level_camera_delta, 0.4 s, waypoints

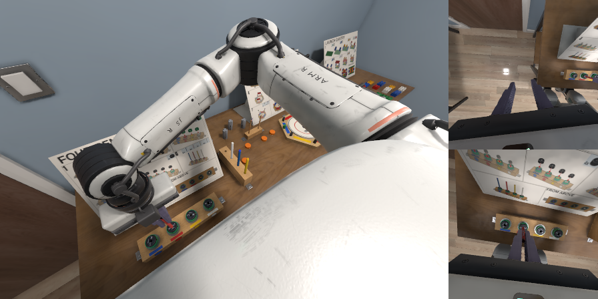R -165 441 113, 0 100 0, 81 0 59, 8. L -491 259 -85, 0 100 0, 70 0 72, 44. Base. Head -34 51. Camera 567, 0 77 64, 100 0 0

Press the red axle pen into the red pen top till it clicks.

R500514500500500500492 L499501501500500500500 E500500
